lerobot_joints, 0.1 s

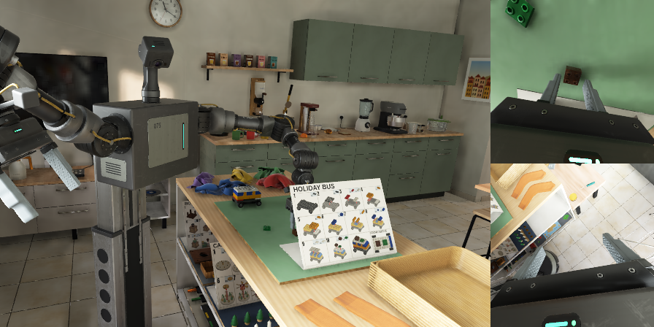R joints -6 123 1 67 -64 54 68, 456 -672 489, 49 27 -83, 40 -91 -6, 110. L joints 85 48 -109 93 -67 -5 96, 505 385 56, 0 0 -100, 63 78 0, 43. Torso joints 835. Base. Camera 975 -1013 702, -45 85 -26, 88 48 5
{"right_j1.pos": -5.7, "right_j2.pos": 122.5, "right_j3.pos": 0.8, "right_j4.pos": 66.7, "right_j5.pos": -63.7, "right_j6.pos": 54.5, "right_j7.pos": 68.1, "right_grip.pos": 100, "left_j1.pos": 84.5, "left_j2.pos": 48.2, "left_j3.pos": -109.0, "left_j4.pos": 93.2, "left_j5.pos": -67.2, "left_j6.pos": -4.8, "left_j7.pos": 95.6, "left_grip.pos": 39, "t1.pos": 835.0, "forward.pos": 0.0, "left.pos": 0.0, "turn_left.pos": 0.0}

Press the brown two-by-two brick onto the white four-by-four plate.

{"right_j1.pos": -5.7, "right_j2.pos": 122.5, "right_j3.pos": 0.8, "right_j4.pos": 66.7, "right_j5.pos": -63.6, "right_j6.pos": 54.5, "right_j7.pos": 68.1, "right_grip.pos": 100, "left_j1.pos": 84.2, "left_j2.pos": 48.3, "left_j3.pos": -109.1, "left_j4.pos": 93.1, "left_j5.pos": -66.9, "left_j6.pos": -5.0, "left_j7.pos": 95.3, "left_grip.pos": 39, "t1.pos": 834.9, "forward.pos": -0.1, "left.pos": 0.1, "turn_left.pos": 0.0}
